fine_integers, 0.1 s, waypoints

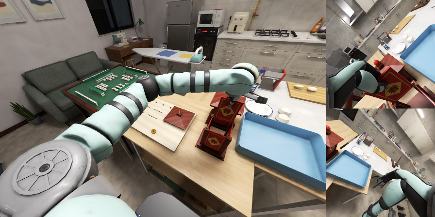R 379 -323 427, -1 0 -100, 92 -40 -1, 81, tips 13 -10 103, 18 89 104, 3 90 105. L 589 7 272, 7 -2 -100, -100 1 -7, 0, tips 13 -33 104, 18 -45 105, 4 -46 104. Base. Head 33 38. Camera 123 45 610, 59 43 -68, 54 -84 -6
37872,-32301,42706,-26253,-17169,74,8060,1261,-1033,10330,1783,8898,10428,339,8962,10529,58941,654,27246,-21803,22042,-968,33,1328,-3261,10441,1776,-4499,10539,371,-4609,10449,0,0,0,5727,6630

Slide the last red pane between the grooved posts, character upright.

37862,-32311,42709,-26238,-17265,52,8060,1258,-1031,10331,1785,8896,10429,337,8960,10529,59009,624,26688,-21847,21971,-738,0,1385,-3979,10221,1695,-4034,10345,352,-4355,10406,-1,24,2,5707,6612
